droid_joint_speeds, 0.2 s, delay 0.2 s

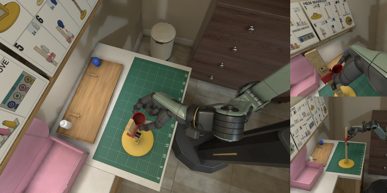R joints -103 0 135 -46 -89 100, 131 493 284, -2 79 -61, 100 3 0, 23, tips 20 28 149, 20 85 150, 8 54 76, -14 52 67. Torso joints 689. Base. Camera 10 513 810, 33 -11 -94, -35 -94 -1

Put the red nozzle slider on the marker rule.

[0.00, -0.05, -0.06, 0.00, 0.08, 0.08, 0.93, 0.000, 0.000, 0.000, 0.000, 0.000, 0.000, 0.000, 0.000, 0.000, 0.000, 0.000, 0.000, 0.000, 0.000, 0.000, 0.00]
